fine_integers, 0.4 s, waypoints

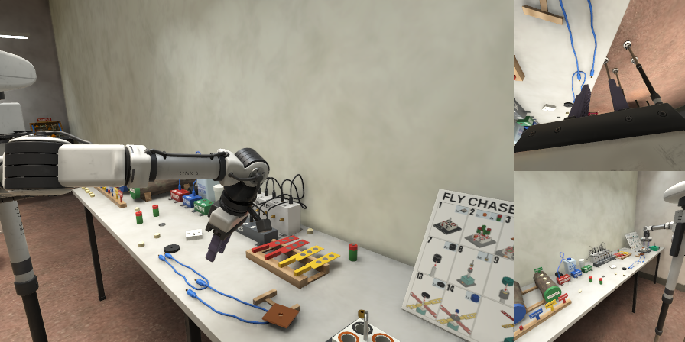R 720 -83 160, -38 19 -90, -44 -90 0, 34. Base. Camera 787 -794 504, 5 97 -22, 100 -6 -4
72029,-8275,16032,-28967,6643,6472,3392,0,0,0

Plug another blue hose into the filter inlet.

70547,28,7714,-24803,9819,10227,3392,4,-2,0
